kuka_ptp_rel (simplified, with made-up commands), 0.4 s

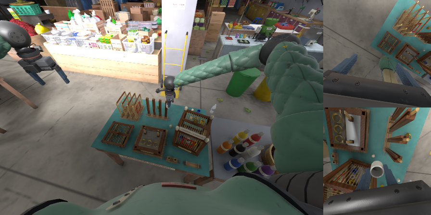R joints 96 36 -123 107 -94 60 -20, 718 -133 1040, 0 0 -100, 100 2 0, 35. L joints 90 75 -81 112 93 -98 37, 675 492 1339, 0 0 -100, 0 -100 0, 110. Torso joints 922. Base. Head -7 49. Camera 142 -6 1678, 65 -8 -76, -12 -99 0

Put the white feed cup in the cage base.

R: PTP_REL {A1 -3.21, A2 -5.54, A3 -0.08, A4 5.79, A5 -6.61, A6 -0.07, A7 20.71}
R: GRIP(25.5)
L: PTP_REL {A1 -0.50, A2 -0.01, A3 0.31, A4 0.11, A5 -0.20, A6 0.11, A7 0.09}
SET_torso({t1 2.8})
